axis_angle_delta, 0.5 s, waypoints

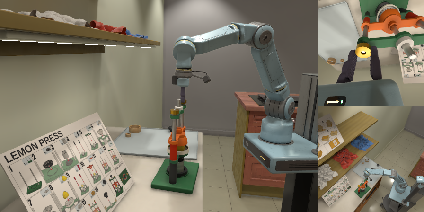R 577 203 304, 1 1 -100, 20 98 1, 29. Base. Camera 733 1178 495, -6 -97 -22, -100 6 1

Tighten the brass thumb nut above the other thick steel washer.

position: 1.1 -1.2 -0.1; rotation: 0.01 0.01 -1.00 64.0; gripper: 2.4
base: 0.0 0.0 0.0
